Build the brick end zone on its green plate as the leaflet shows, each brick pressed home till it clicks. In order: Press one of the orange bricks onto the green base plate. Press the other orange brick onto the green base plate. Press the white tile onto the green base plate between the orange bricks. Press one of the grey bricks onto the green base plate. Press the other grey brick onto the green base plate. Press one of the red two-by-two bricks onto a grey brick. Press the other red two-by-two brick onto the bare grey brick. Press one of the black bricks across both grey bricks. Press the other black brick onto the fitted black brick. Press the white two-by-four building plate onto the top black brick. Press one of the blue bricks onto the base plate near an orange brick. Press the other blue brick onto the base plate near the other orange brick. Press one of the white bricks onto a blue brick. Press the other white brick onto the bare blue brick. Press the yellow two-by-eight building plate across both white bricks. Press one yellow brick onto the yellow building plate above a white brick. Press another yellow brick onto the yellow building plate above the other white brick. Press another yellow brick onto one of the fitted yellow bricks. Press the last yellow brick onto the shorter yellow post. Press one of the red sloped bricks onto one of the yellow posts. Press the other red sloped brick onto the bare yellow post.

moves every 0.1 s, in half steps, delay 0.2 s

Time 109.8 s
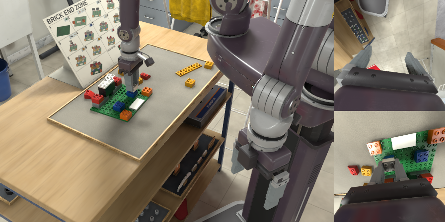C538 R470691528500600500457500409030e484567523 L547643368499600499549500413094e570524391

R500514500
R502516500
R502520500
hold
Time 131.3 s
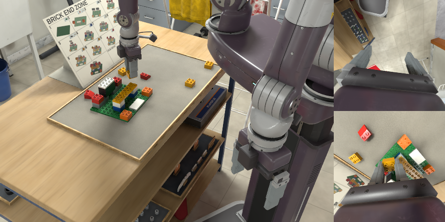C538 R469682536500600501540501408030e481558532 L547643368500600499549500413094e568523389

R480498418500574500500
R478498416500572500500
R479504422500560500500
R483510435500544500500
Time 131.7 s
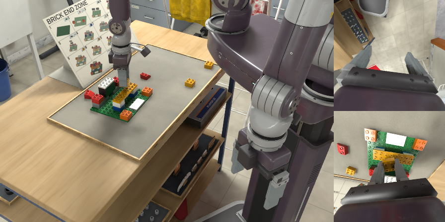C538 R463681519500600501485501401030e476557517 L547642368500600499549500413094e568523389

R489518459498526500500
R495520482498512502500
R498514494
hold
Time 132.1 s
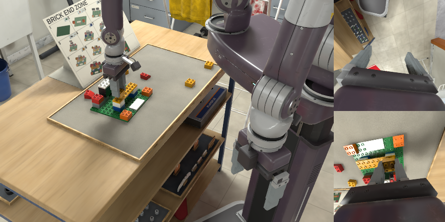C538 R460683507501600500458500409030e473559506 L547643368500600499549500413094e568523389

R502502500
hold
hold
R502504500
R500506500
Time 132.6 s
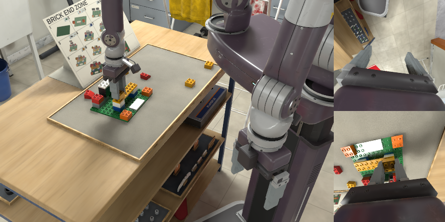C538 R460684506500600500457500410030e473560505 L547643368500600499549500413094e568523389

R498508502
R498510502
R498512502
R500516500
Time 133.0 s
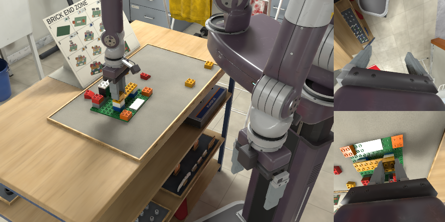C538 R460685507500600500457500410030e472561505 L547643368500600499549500413094e568523389

R500522500
R502526500
hold
hold
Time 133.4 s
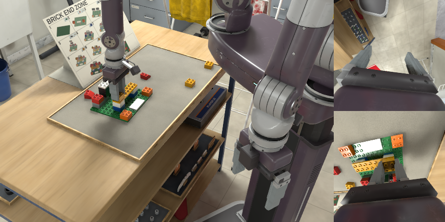C538 R459687507500600500457500410030e472563506 L547643368499600499549500413094e568523389

R502510502
R502504502
R502502500
hold
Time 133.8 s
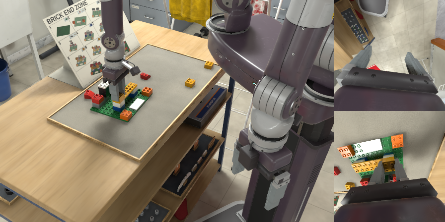C538 R459687507500600500457500410030e472562506 L547643368499600500549500413094e568523389

hold
hold
R502502502500500498516
hold
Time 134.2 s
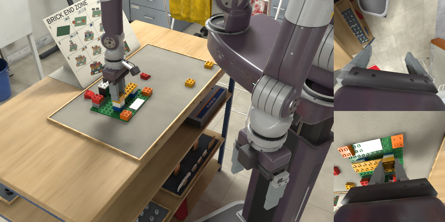C538 R459687507500600500457500410030e472562505 L547643368500600499549500413094e568523389

hold
hold
hold
hold
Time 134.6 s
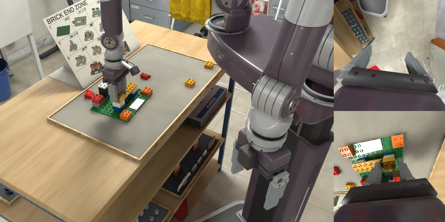C538 R459687507501600500457500410046e472562506 L547643368500600499549500413094e568523389

R502474504
R501452514500502502497
R498460552500506502500
R498480592500512500500
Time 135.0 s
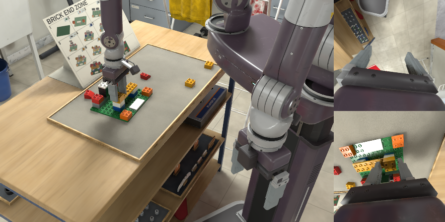C538 R459685507501600500457500410046e473560506 L547643368500600499549500413094e568523389

R498498612500516498500
R498508616500518498500
R498514614502520500500
R498518612502520500500
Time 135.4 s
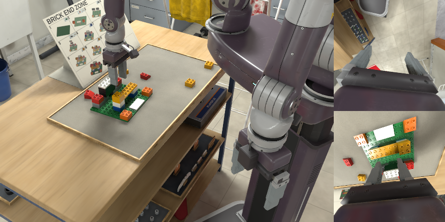C538 R459679524500600499450500413043e477556519 L547643368499600500549500413094e568523389

R500528610502520500500
R501538606502518500500
R499542596502514500500
R498538584502512500500
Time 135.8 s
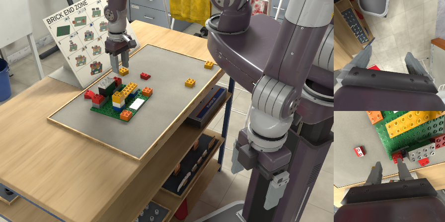C538 R458683549500600499438500422043e481563536 L547642368499600500549500413094e568523389

R500536562502508500500
R501532538502504502500
R501520518
hold
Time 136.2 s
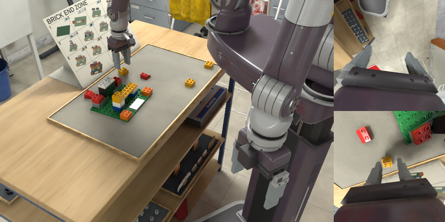C538 R458691567501600499431500428043e485575546 L547642368499600499549500413094e568523389

hold
hold
R502512498500502500500
R502522498
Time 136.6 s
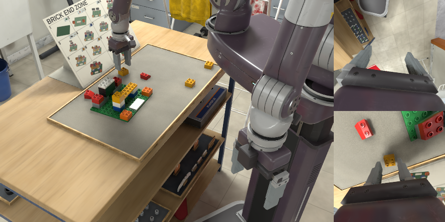C538 R457693569500600500431500428043e485577548 L547642368499600499549500413094e568523389

R502526498
R500524500502500500497
R502518498
R500508498500500500497
